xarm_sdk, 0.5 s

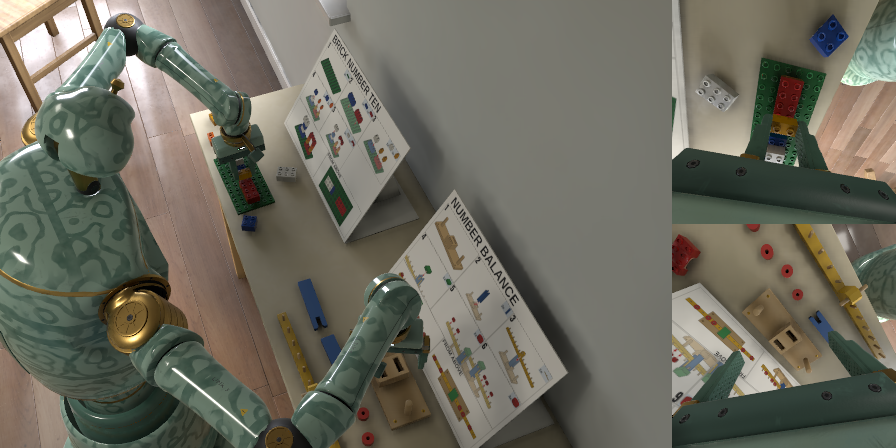R 455 -418 165, 1 0 -100, -81 58 0, 110. L 459 210 66, 1 0 -100, -99 13 -1, 31. Base. Camera 94 -888 1374, 29 52 -80, 86 -51 -2
right.set_servo_cartesian([455.4, -418.4, 165.0, -179.8, 0.3, -125.6])
right.set_gripper_position(850)
left.set_servo_cartesian([458.8, 209.8, 66.5, -179.6, 0.3, -97.2])
left.set_gripper_position(237)
base.move(0.0, 0.0, 0.0)

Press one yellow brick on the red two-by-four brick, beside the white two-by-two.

right.set_servo_cartesian([455.6, -418.3, 164.9, -179.8, 0.3, -125.6])
left.set_servo_cartesian([460.1, 211.6, 48.3, -179.5, 0.3, -97.2])
left.set_gripper_position(159)
